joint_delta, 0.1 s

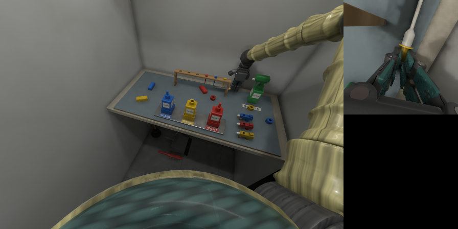R joints 129 43 4 81 -40 -49 -64, 767 -628 37, 0 0 -100, 87 -50 0, 10. Torso joints 658. Camera 126 -19 643, 63 -14 -76, -22 -97 0

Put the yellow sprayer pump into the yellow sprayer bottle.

R503500499501500499500490
